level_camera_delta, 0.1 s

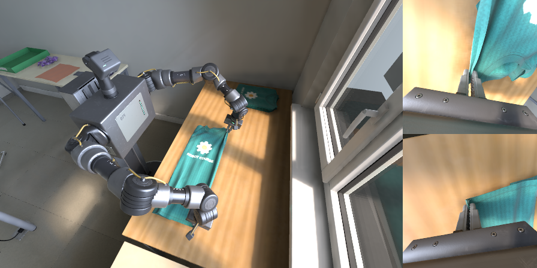R -60 929 256, -25 97 8, -91 -26 33, 4. L 156 929 853, -25 97 8, -91 -26 33, 7. Base. Camera 963, -3 75 66, 100 3 0

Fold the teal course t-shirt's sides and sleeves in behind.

R507503497499500496499 L507503497499500496498 B500500500
